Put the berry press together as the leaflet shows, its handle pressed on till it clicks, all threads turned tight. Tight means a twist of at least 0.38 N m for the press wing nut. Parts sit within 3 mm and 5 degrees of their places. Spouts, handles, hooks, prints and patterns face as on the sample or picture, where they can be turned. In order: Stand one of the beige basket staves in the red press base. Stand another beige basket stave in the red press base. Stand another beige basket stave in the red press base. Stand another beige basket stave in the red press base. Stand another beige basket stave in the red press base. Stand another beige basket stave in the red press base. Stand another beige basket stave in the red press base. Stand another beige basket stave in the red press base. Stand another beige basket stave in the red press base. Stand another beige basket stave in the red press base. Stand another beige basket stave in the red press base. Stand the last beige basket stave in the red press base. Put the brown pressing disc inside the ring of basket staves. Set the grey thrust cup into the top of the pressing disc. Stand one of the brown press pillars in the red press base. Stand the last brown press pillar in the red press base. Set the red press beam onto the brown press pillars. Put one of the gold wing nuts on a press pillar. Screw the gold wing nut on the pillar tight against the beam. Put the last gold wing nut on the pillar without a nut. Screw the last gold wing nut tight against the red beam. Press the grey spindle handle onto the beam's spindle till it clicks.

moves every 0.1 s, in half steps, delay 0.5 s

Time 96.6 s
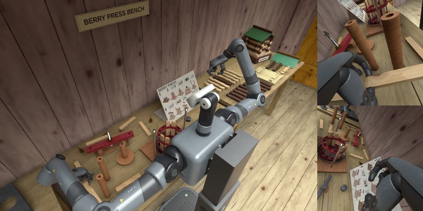C540 R591660515500600500400500494016t517524607i526569609m506544575r487541567e650681476 L405728371517597485446497416011t517473608i525437609m506455564r487458557e453678311

L546394551525540508500e485468521
L553402557525538506500e487464522
L562410563526538504500e491456521
L567418568528538504500e496448520
L573428569529538500500
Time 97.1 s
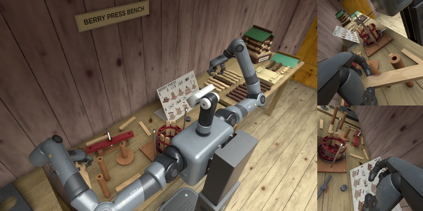C540 R591660514500600500400500494016t517524607i526569609m506544575r487541567e650680476 L410696378502600503421503439011t517473608i525437609m506455564r487458557e452674313

L575438568525536497500
L557460549519526498500
L531478527513514499500e493494511
L521488517509510496500e477530513
L519490516507510495500e476528517
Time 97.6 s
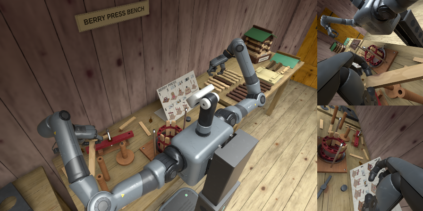C540 R591660514500600500400500494016t517524607i526569609m506544575r487541567e650681476 L426671395501596527404509473011t517473608i525437609m506455564r487458557e450661319

L520490519507510497500e484514515
L524486522506510499500e486510515
L526484520508510500500e484514517
L532484523511512498500e479522522
L554476541516522493500e461540549
